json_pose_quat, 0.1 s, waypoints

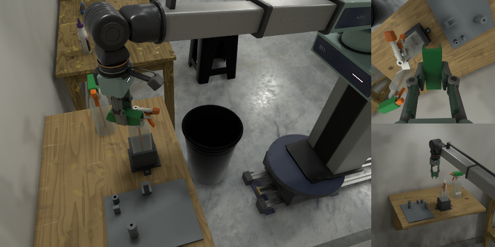R 960 215 1074, 0 0 -100, 50 86 0, 26. Camera 954 719 1543, -20 -67 -72, -96 28 1
{"arm": {"position": [0.960, 0.215, 1.074], "rotation": [0.000, 0.260, 0.965, 0.001], "gripper": 0.026}}

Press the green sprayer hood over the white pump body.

{"arm": {"position": [0.951, 0.178, 1.070], "rotation": [0.001, 0.217, 0.976, 0.001], "gripper": 0.001}}
